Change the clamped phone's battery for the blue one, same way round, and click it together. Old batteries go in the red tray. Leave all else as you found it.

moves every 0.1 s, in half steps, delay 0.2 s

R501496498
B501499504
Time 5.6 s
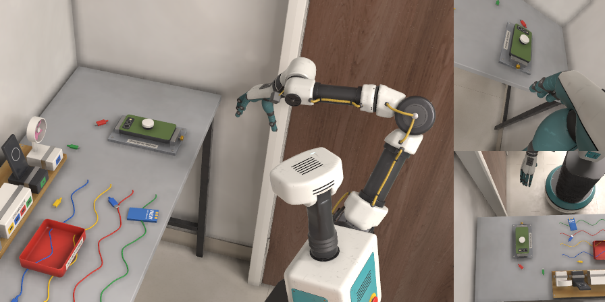C541 R540790622500600500415500552096t515488623i521606624m504606625r487607622l472604602e632738570

B503497513
B507495526
R498498499 B511493539
B514491551
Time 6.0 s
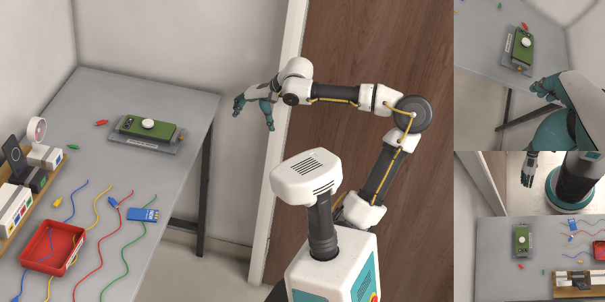C541 R534789621500600500412500548096t515488623i521606624m504606625r487607622l472604602e628738573

B516489560
B518488566
B519488571
B519488574
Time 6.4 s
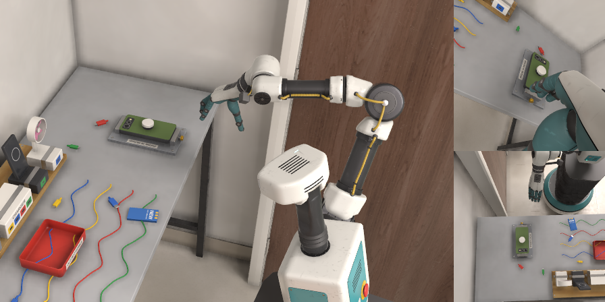C541 R507790616500600500405500532096t515488623i521606624m504606625r487607622l472604602e608738585

B520487574
B519488570
B518489566
B516490560
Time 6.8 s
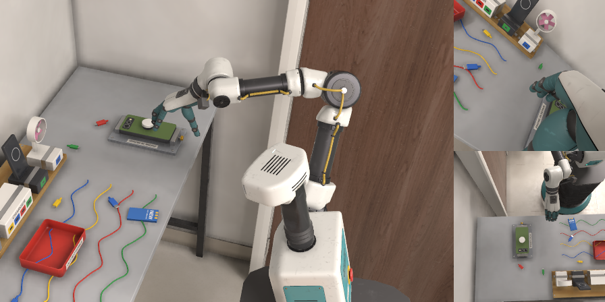C541 R476790602500600500401500510096t515488623i521606624m504606625r487607622l472604602e581738594

B513491549
B509493537
B506495525
B503498512
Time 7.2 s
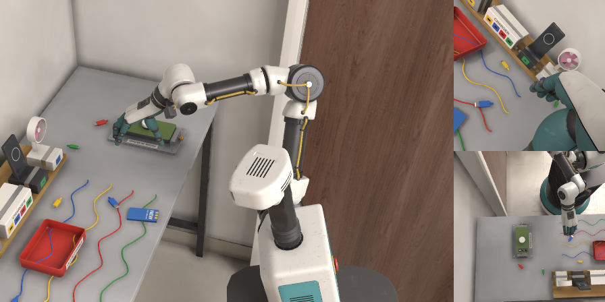C541 R456790588500600500400500495096t515488623i521606624m504606625r487607622l472604602e562738597

hold
hold
hold
hold
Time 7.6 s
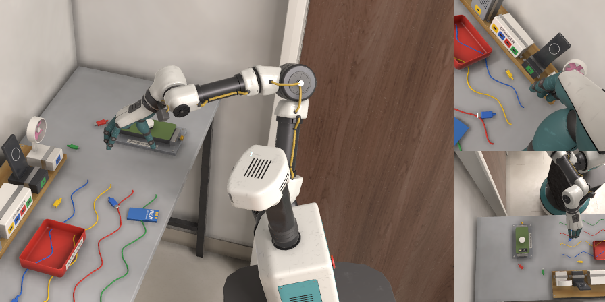C541 R454789586500600500400500493096t515488623i521606624m504606625r487607622l472604602e559738597

hold
hold
hold
hold
